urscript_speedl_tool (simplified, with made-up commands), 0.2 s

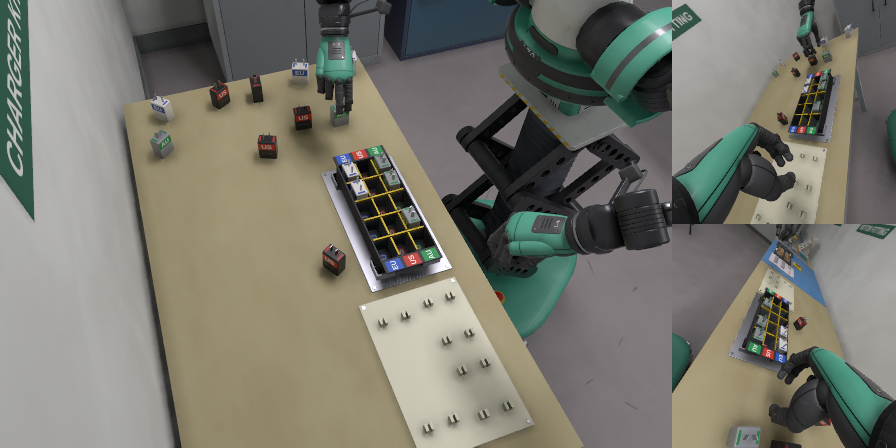R 17 830 950, 0 100 -1, 4 -1 -100, 37, tips 15 21 124, 24 73 125, 6 73 126, -10 40 66, -21 39 60. L 285 746 484, -4 100 2, 88 5 -47, 13, tips 15 -33 124, 24 -61 126, 6 -61 125, -10 -41 66, -22 -39 60. Base. Camera 1751, 0 80 59, 100 0 0

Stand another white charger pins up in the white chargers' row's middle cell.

right: speedl(in_tool([-0.107, -0.218, 0.012, -0.02, 0.00, 0.15]), a=5)
right: rq_move(157)
right: set_thumb([0.000, 0.000, 0.000])
right: set_index([0.000, 0.000, 0.000])
right: set_middle([0.000, 0.000, 0.000])
right: set_ring([0.000, 0.000, 0.000])
right: set_little([0.000, 0.000, 0.000])
left: speedl(in_tool([0.000, 0.000, 0.000, 0.00, 0.00, 0.00]), a=5)
left: rq_move(219)
left: set_thumb([0.000, 0.000, 0.000])
left: set_index([0.000, 0.000, 0.000])
left: set_middle([0.000, 0.000, 0.000])
left: set_ring([0.000, 0.000, 0.000])
left: set_little([0.000, 0.000, 0.000])
set_base([0.000, 0.000, 0.00])
